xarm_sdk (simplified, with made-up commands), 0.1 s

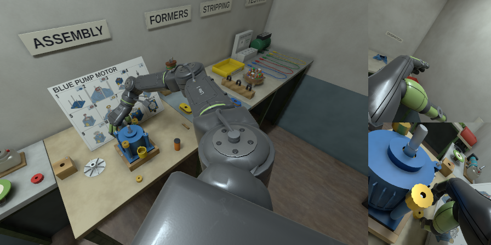R 510 -392 872, 3 8 -100, 29 95 8, 35, tips 15 22 124, 24 72 125, 7 71 125, -10 40 66, -21 39 59. L 434 335 1411, 95 -26 -16, -30 -91 -29, 96, tips 15 12 123, 21 -106 124, 4 -106 125, -13 -107 122, -28 -104 102. Base. Head -65 45. Camera 57 -74 1428, 30 -64 -71, -91 -43 0
right.set_servo_cartesian([510.0, -391.6, 872.3, 175.4, 0.1, 162.9])
right.set_gripper_position(309)
right.move_thumb(15.0, 21.9, 124.1)
right.move_index(23.9, 72.1, 125.4)
right.move_middle(6.7, 71.5, 125.5)
right.move_ring(-9.7, 40.4, 66.1)
right.move_little(-21.0, 39.3, 59.2)
left.set_servo_cartesian([433.7, 335.1, 1411.1, -118.6, -70.6, -78.3])
left.set_gripper_position(850)
left.move_thumb(15.0, 12.0, 123.1)
left.move_index(21.1, -105.6, 124.2)
left.move_middle(4.0, -106.2, 125.3)
left.move_ring(-12.6, -106.9, 121.5)
left.move_little(-28.2, -104.4, 102.2)
base.move(0.0, 0.0, 0.0)
head.move(-64.8, 45.4)

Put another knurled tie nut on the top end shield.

right.set_servo_cartesian([509.4, -391.7, 855.7, 175.4, 0.0, 155.5])
right.set_gripper_position(312)
right.move_thumb(15.3, 22.2, 124.1)
right.move_index(23.9, 72.2, 125.3)
right.move_middle(6.6, 71.5, 125.4)
right.move_ring(-9.8, 40.1, 65.8)
right.move_little(-21.6, 39.3, 58.7)
left.set_servo_cartesian([433.2, 334.8, 1411.4, -118.4, -70.7, -78.4])
base.move(-0.1, -0.1, 0.0)
